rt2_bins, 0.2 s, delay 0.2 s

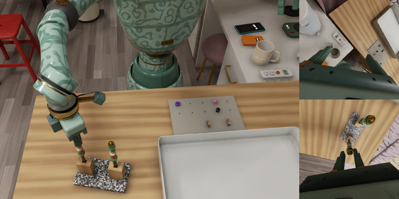R 635 -444 228, 0 -2 -100, 96 28 -1, 26. L 338 412 280, 43 -3 -90, 38 -90 22, 110. Base. Camera 1078 -372 874, -61 19 -77, 30 95 0

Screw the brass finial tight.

0 128 128 128 129 129 209 195 128 128 128 128 128 128 0 128 128 128
